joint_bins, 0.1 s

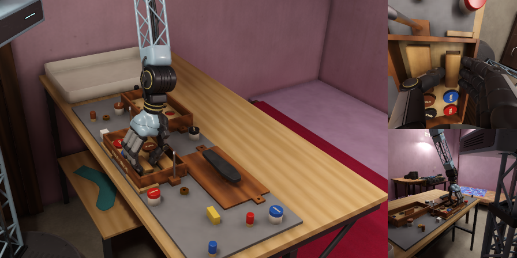R joints -47 75 -30 113 75 28 97, 507 121 65, -15 -15 -98, -72 -66 22, 32, tips 0 -29 175, 30 27 178, 0 27 178, -30 26 178. Torso joints 788. Camera 889 -1025 891, -16 85 -51, 98 20 2

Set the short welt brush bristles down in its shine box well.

128 128 128 128 128 128 128 59 128 128 128 128 128 128 128 128 128 128 128 128 128
